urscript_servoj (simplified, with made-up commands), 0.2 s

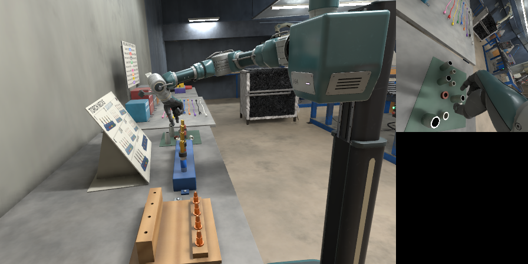R joints 78 56 -90 74 -116 110 -56, 509 -446 895, -18 9 -98, -36 -93 -1, 21, tips 15 22 125, 15 72 125, 7 44 74, -10 40 66, -22 39 60. Torso joints 698. Base. Camera 444 707 1180, -4 -96 -29, -100 5 -5
servoj([1.3665, 0.9787, -1.5703, 1.2932, -2.0201, 1.9180, -0.9767])
rq_move(199)
set_thumb([0.015, 0.022, 0.125])
set_index([0.015, 0.072, 0.125])
set_middle([0.007, 0.044, 0.074])
set_ring([-0.010, 0.040, 0.066])
set_little([-0.022, 0.039, 0.060])
set_torso([0.698])
set_base([0.000, 0.000, 0.0000])

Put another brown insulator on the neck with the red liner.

servoj([1.3431, 0.9645, -1.5697, 1.2296, -2.0200, 1.8907, -0.9614])
set_thumb([0.015, 0.021, 0.125])
set_index([0.015, 0.073, 0.126])
set_middle([0.006, 0.044, 0.073])
set_little([-0.021, 0.039, 0.060])
